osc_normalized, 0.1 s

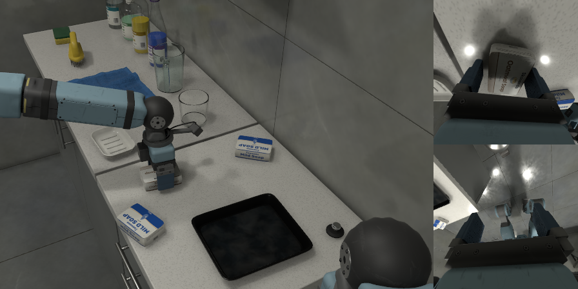R 581 67 260, 0 0 -100, 0 -100 0, 94. L 457 699 23, 0 0 -100, 11 -99 0, 79. Camera 360 -151 770, 21 76 -61, 97 -25 2

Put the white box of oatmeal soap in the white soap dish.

[0.000, 0.000, 0.000, 0.000, 0.000, 0.000, -1.00, 0.000, 0.000, 0.000, 0.000, 0.000, 0.000, -0.30]
